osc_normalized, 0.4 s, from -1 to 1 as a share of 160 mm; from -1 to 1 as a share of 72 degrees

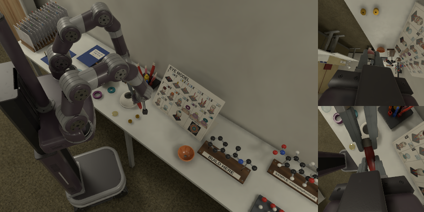R 400 6 202, -3 50 -87, 100 8 1, 25. L 396 55 224, 5 -66 -75, 100 8 0, 21. Base. Camera 162 -811 1275, 25 55 -80, 93 -37 4

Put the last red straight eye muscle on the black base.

[0.000, 0.000, 0.000, -0.002, 0.000, 0.006, 0.09, 0.000, -0.001, 0.003, 0.000, 0.000, 0.000, 0.72, 0.000, 0.000, 0.000]
